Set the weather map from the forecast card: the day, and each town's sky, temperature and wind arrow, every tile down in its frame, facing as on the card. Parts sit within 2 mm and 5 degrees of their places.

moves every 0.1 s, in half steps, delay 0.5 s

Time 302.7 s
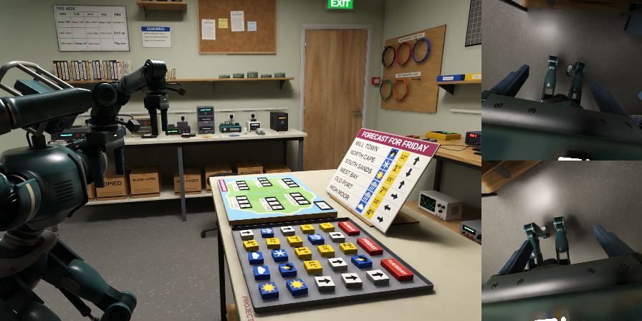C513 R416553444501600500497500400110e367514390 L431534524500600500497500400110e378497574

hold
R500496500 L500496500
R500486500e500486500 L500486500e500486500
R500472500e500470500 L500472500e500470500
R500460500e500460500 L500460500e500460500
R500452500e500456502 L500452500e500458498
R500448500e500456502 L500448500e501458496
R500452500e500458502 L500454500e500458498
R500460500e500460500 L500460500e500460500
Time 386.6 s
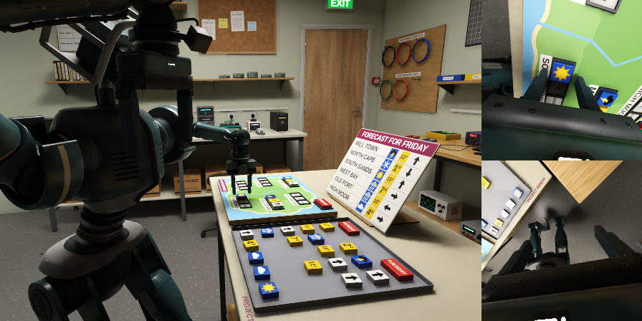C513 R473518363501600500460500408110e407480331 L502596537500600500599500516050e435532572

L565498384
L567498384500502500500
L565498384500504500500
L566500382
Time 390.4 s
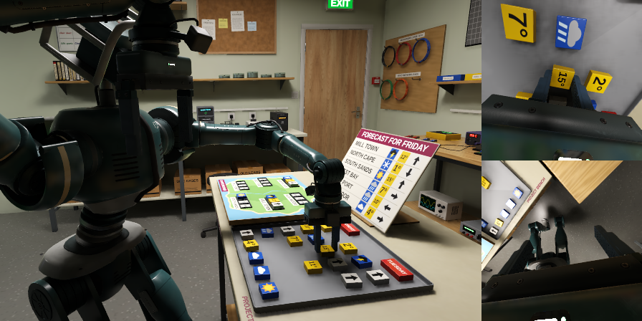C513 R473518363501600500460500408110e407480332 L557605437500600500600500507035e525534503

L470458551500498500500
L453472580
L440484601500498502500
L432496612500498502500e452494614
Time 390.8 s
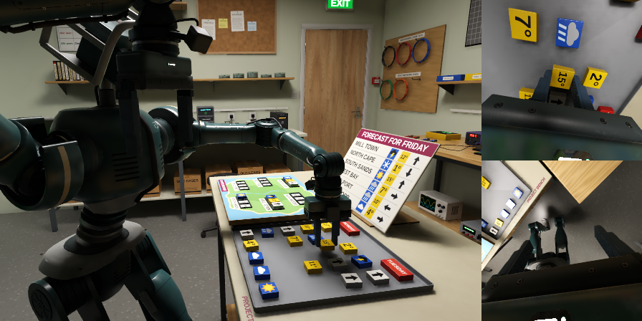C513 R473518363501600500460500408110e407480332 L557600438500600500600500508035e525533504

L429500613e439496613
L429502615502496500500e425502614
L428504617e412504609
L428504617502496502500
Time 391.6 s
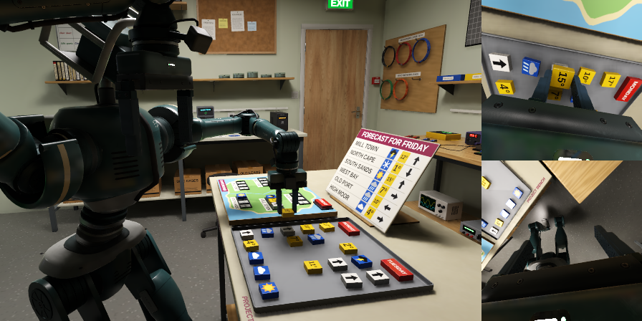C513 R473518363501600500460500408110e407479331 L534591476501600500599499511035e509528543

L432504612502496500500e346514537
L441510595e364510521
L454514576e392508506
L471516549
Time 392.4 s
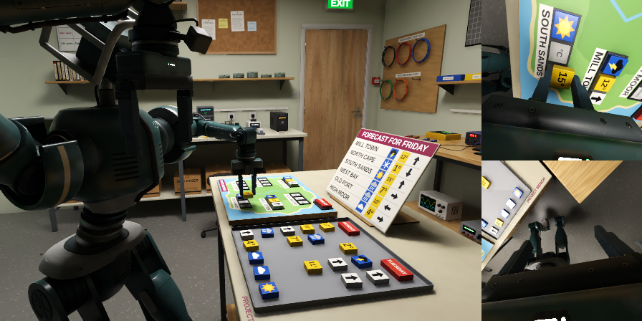C513 R473518363501600500460500408110e407480331 L506593523501600500599499515035e452533573

hold
hold
L500506500
L500510500
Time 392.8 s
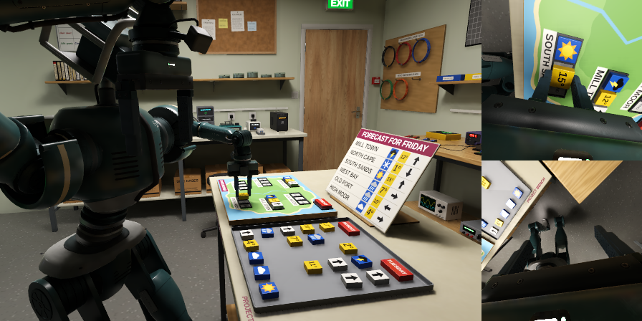C513 R473518363501600500460500408110e407480331 L503596528500600500599500515035e443533573

L500512500
L502512500
L502512500
L500512500
hold
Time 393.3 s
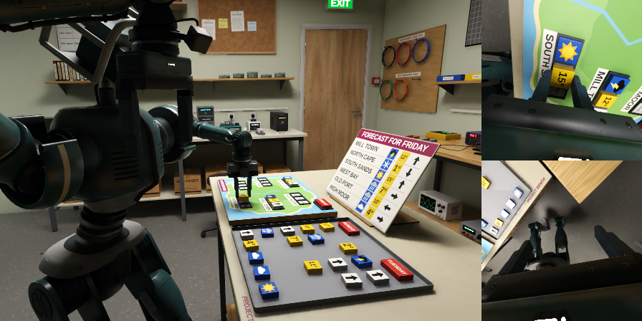C513 R473518363501600500460500408110e407480331 L503597528500600500599500515035e443533573

hold
L500502500500500500510
L500502500500500500508
hold
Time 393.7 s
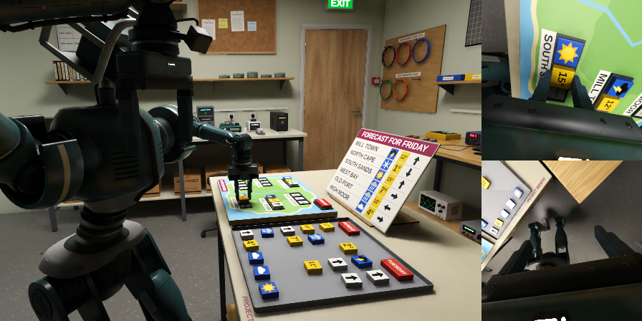C513 R473518363501600500460500408110e407480331 L503600528500600500599500515035e444532573

hold
L500498500500500500507
L500492500
L500486500
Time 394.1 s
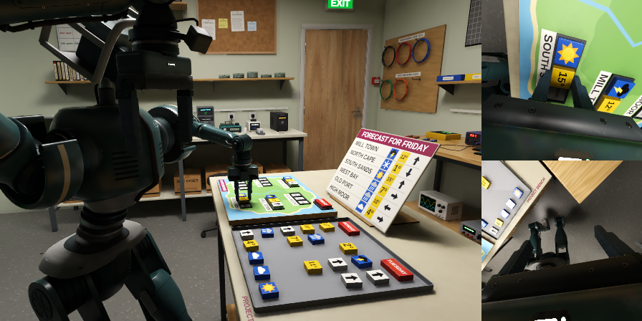C513 R473518363501600500460500408110e407480331 L503600528500600500599500515040e444532573

L501478496
L505472489
L516470467500502500500
L529474443e574506498
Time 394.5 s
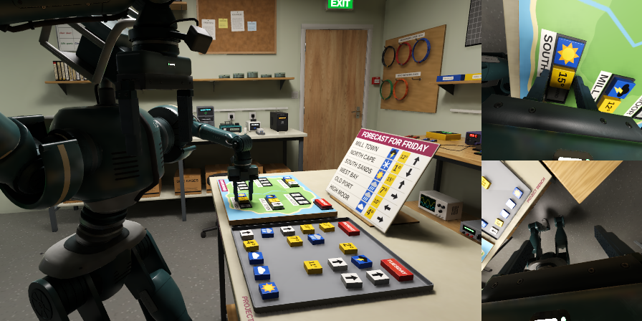C513 R473518363501600500460500408110e407480331 L503600528500600500599500515049e444532573

L541484417500504500500e613500491
L549494400500504500500e636494478
L554498389
L557498386500504500500
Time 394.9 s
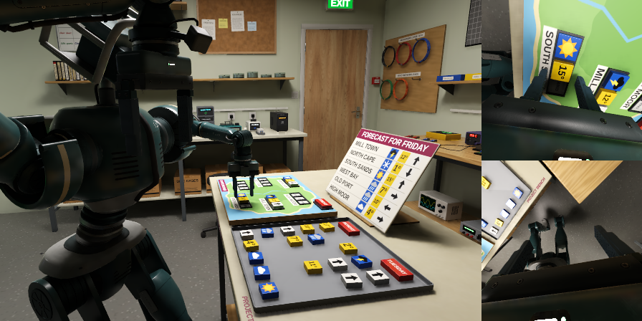C513 R473518363501600500460500408110e407480331 L504595526500600500599500515050e444532573

L555500385
L555500385500504500500
L555498383498504500500
L555498383498504500500e596486403
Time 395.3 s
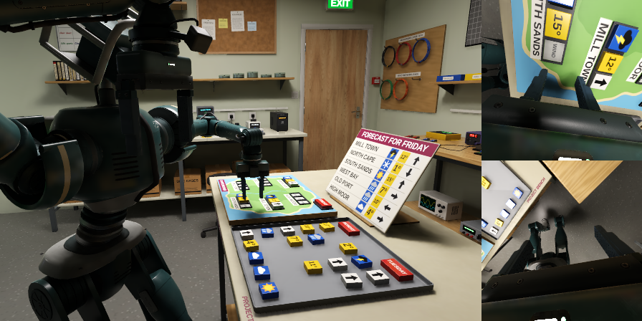C513 R473518363501600500460500408110e407480331 L513592507500600500599500513050e467532570

L557498386498504500500
L557498386500504498500
L555500385500504498500
L555500385498504500500
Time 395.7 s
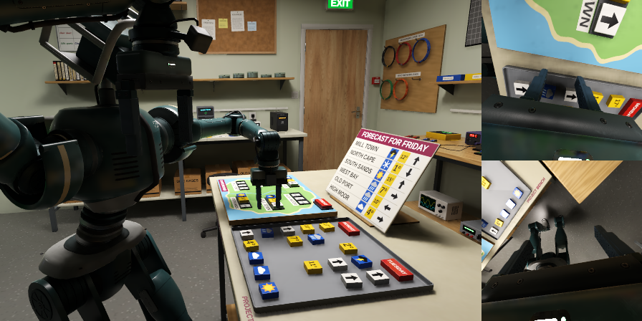C513 R473518363501600499460500408110e407480331 L524592482500600501599500510050e497529555

L557498386498504500500
L557500386498504500500
L557500386498506498500
L556502388
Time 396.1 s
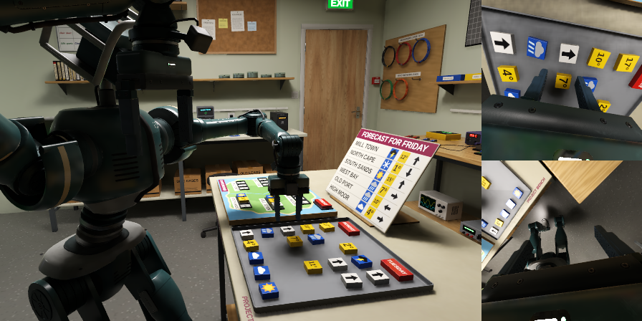C513 R473518363501600499460500408110e407480332 L536592458500600501600500508050e515527532

L553510393500504498500
L549520400500504500500
L541526419
L532530442498502498500
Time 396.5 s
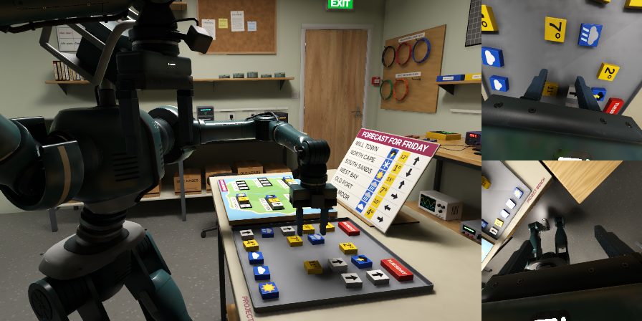C513 R473518363501600499460500408110e407480332 L548592433499600500600501505050e524528507

L520524468498502498500
L511520488
hold
hold
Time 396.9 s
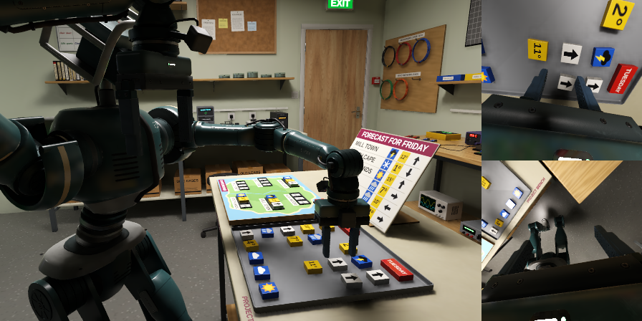C513 R473518363501600499460500408110e407480332 L557594412499600501600501503050e523531478

hold
hold
L502508500
L502516500
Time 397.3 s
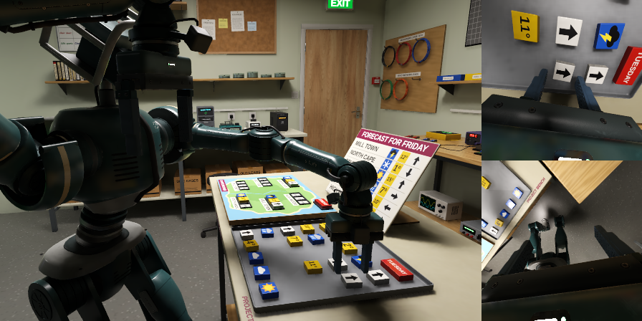C513 R473518363501600500460500408110e407480332 L562599404499600500600501502050e519535464

L502522502
L502520502500498500495
L502516500
L500512498
hold
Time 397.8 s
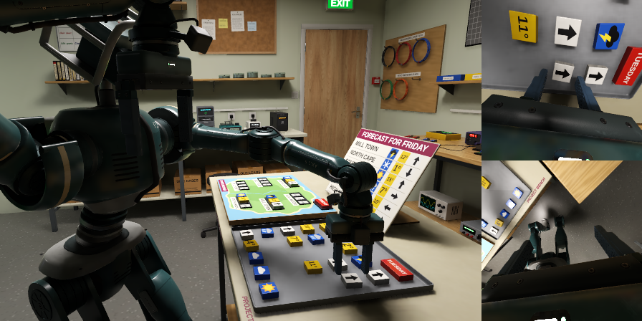C513 R473518363501600500460500408110e407480332 L562600404500600500600500502050e518536464

hold
L502500502500500500482
hold
L500500500
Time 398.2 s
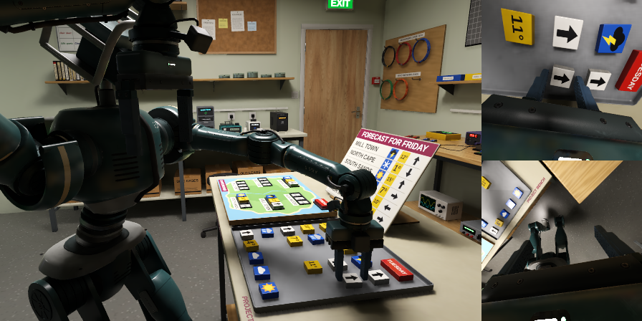C513 R473518363501600500460500408110e407480332 L562604404500600500600500503045e518538464

hold
hold
hold
L500490500
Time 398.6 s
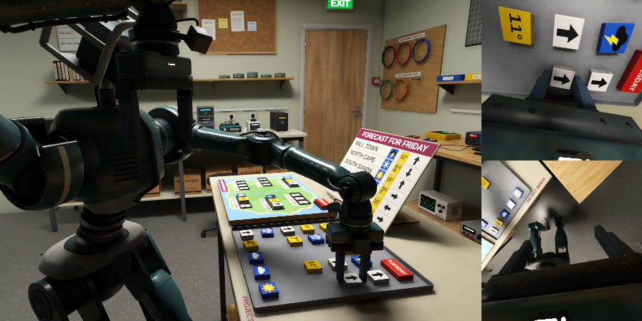C513 R473518363501600500460500408110e407480332 L562605404500600500600500502036e518538463

L500480500
L499466504
L494458509
L486452527
L474458550500498500500
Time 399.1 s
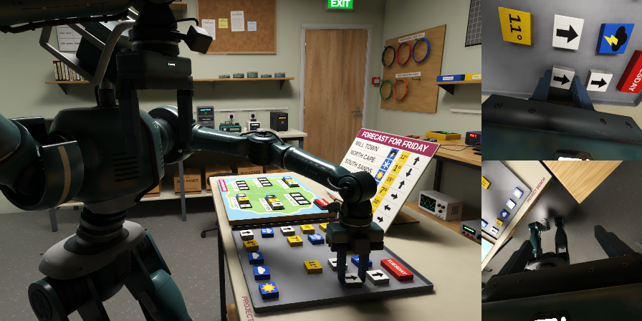C513 R473518363501600500460500408110e407480332 L562605404500600500600500502035e518538463

L462470576e528470613
Re500494500 L452484596500498500500e519474625
L445494608502496502500
L439502613502496502500
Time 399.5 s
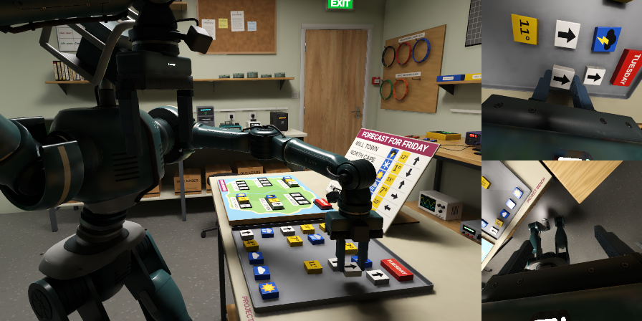C513 R473518363501600500460500408110e407480332 L561597405500600500600500502035e519535466

L439502613502496502500
L439502615502496502500
L441502616502496502500
L441502616500496500500
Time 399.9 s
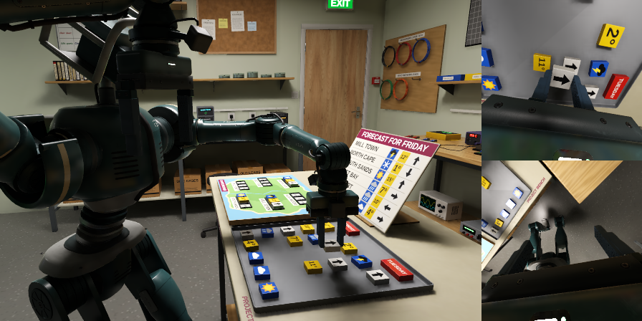C513 R473518363501600500460500408110e407479331 L555592420501600499600499504035e525528489

L441502616500496500500
L441502616502496502500
L441502614502496502500
L439502615
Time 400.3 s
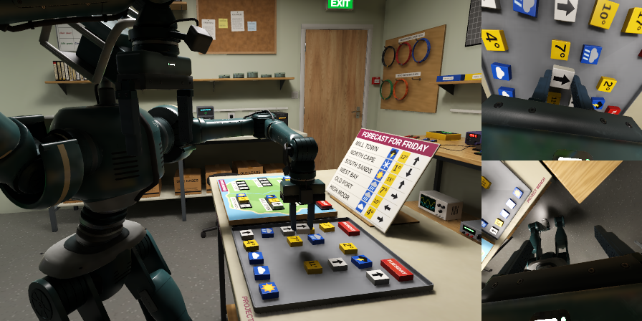C513 R473518363501600500460500408110e407479331 L540592447500600500600500507035e522527516

L439502615502496500500
L441502616
L441504614502496502500
L442504610e353514561
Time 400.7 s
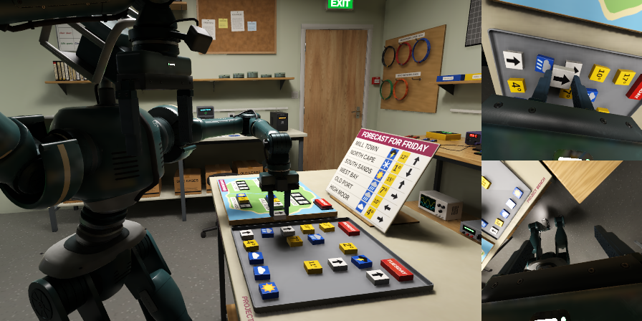C513 R473518363501600500460500408110e407479331 L529592469501600499600499510035e510528541

L450508595500498500500e366520539
L460512577500498500500e388514524
L474516552
L488518526502498502500
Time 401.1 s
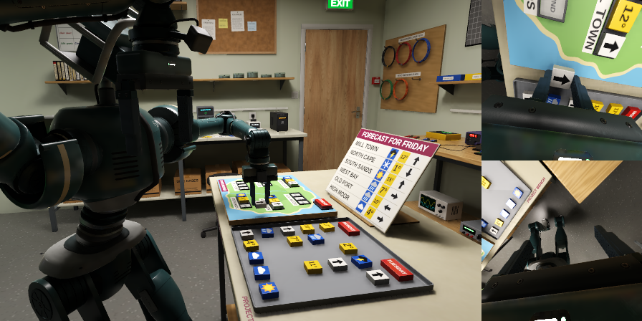C513 R473518363501600500460500408110e407479331 L515592496501600500599499512035e487530562

L496514509
L500510502
L500506500
hold
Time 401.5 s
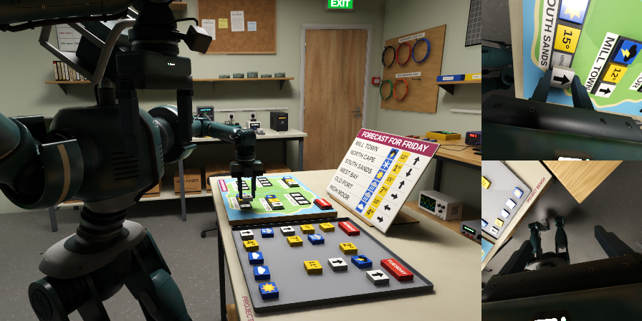C513 R473518363501600500460500408110e407479331 L506593514501600499599499514035e458533572

hold
L500504500
L500510500
L500512500
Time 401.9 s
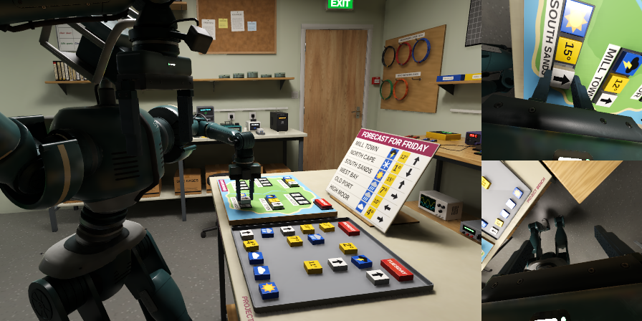C513 R473518363501600500460500408110e407479331 L504596517500600500599500515035e454533572

L500512500
L500512500
L500512500
L500508500
hold
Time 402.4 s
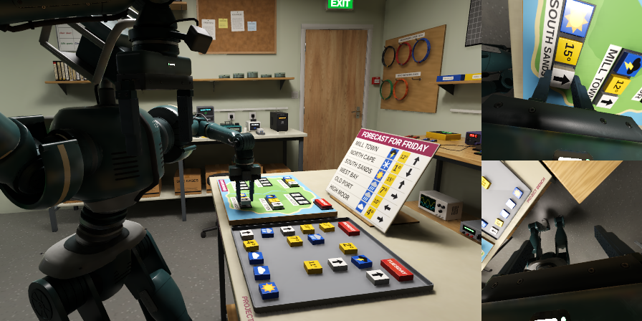C513 R473518363501600500460500408110e407479331 L504597517500600500599500515035e455532572

hold
L500502500500500500510
L500502500500500498508
hold
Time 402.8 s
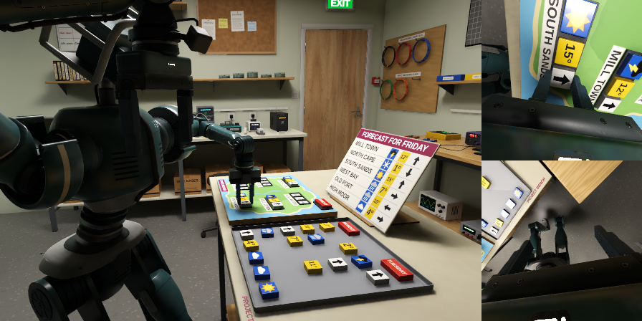C513 R473518363501600500460500408110e407479331 L504600517500600500599500515035e455532572

L500500500500500500500
L500496500500500500507
L500490500500500500500
L502480498
L505472495
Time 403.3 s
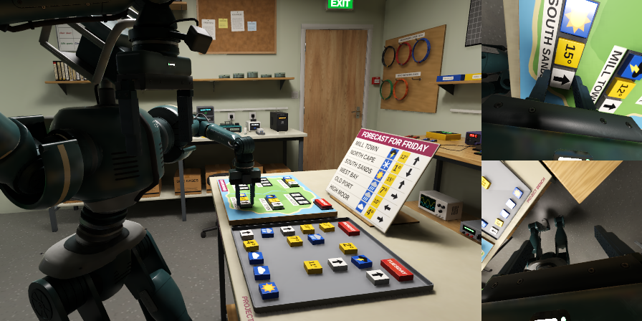C513 R473518363501600500460500408110e407479331 L504600517500600500599500515043e455532572

L515470481
L529472461
L548480441
L563488422500498500500
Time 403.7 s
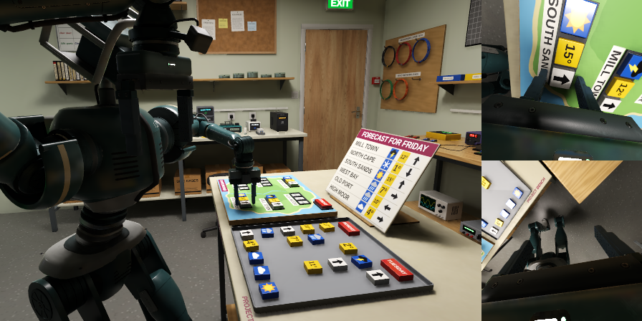C513 R473518363501600500460500408110e407479331 L504599517500600500599500515050e455532572

L574494410
L577498405
L577500405
Re500502500 L577498403498498500500e604484419
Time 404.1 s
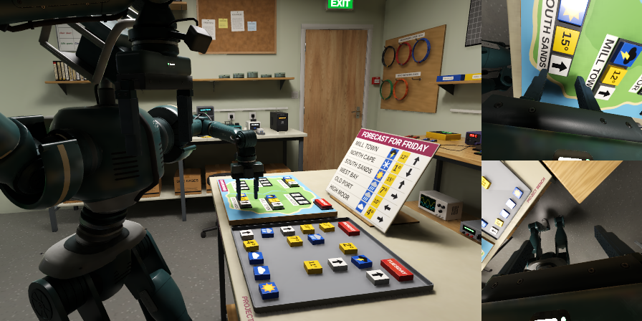C513 R473518363501600500460500408110e407479332 L508593513500600500599500515050e461532572

L577498403
L579500405
L575508406500500498500
L574514408
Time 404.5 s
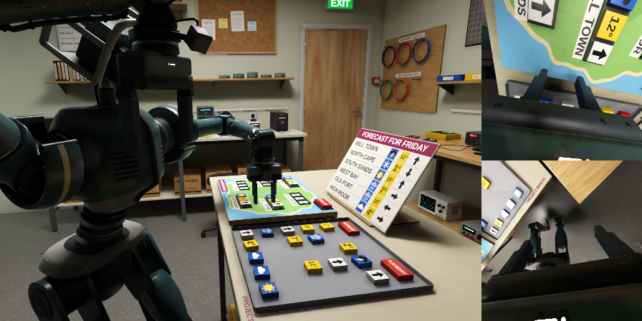C513 R473518363501600499460500408110e407479332 L523592495500600500599500516050e489530561

L563522420
L548528441498498500500
L531526464
L516520485
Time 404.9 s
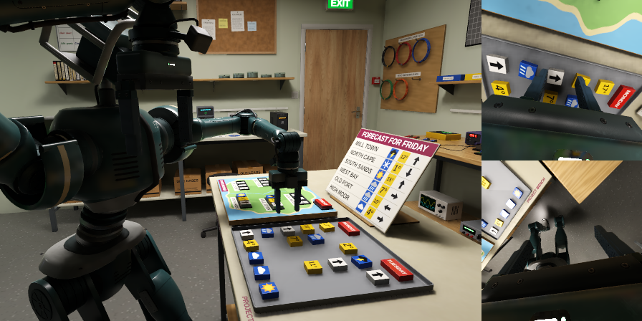C513 R473518363501600500460500408110e407480332 L539592474500600500599500517050e509527542

L505512495
L502506500
hold
hold
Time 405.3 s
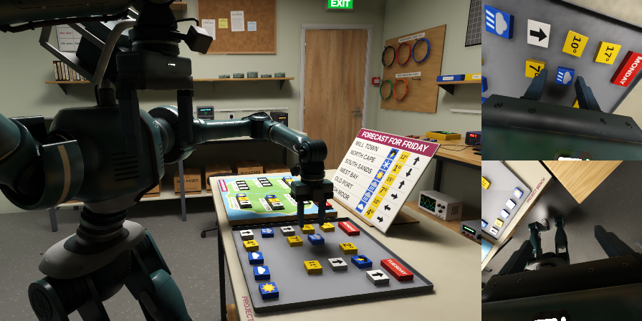C513 R473518363501600500460500408110e407480332 L552596456500600500598500518050e520529523

hold
L500508500
L500516500500498500500
L500522500
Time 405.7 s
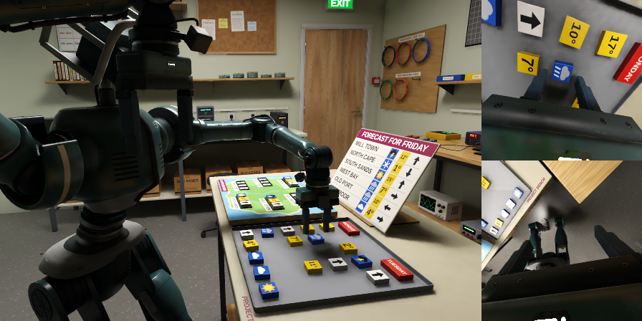C513 R473518363501600500460500408110e407480332 L554599454500600500598500518050e521531520

L500522500500498500495
L500518500
L500512500
hold
